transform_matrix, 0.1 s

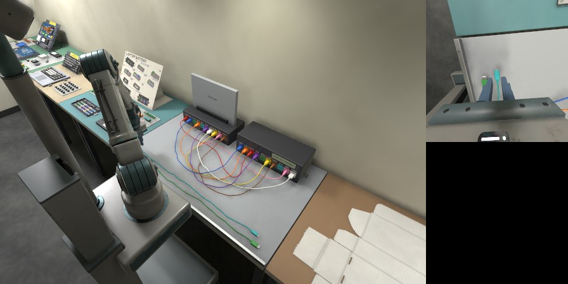R 297 386 47, 0 0 -100, 100 -2 0, 19. Base. Camera -180 -532 890, 58 49 -66, 64 -77 -1
matrix: 0.016 1.000 0.001 0.297 1.000 -0.016 -0.005 0.386 -0.005 0.001 -1.000 0.047; gripper: 0.019
base: 0.000 0.000 0.000

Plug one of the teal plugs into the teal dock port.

matrix: 0.016 1.000 0.001 0.298 1.000 -0.016 -0.004 0.386 -0.004 0.001 -1.000 0.023
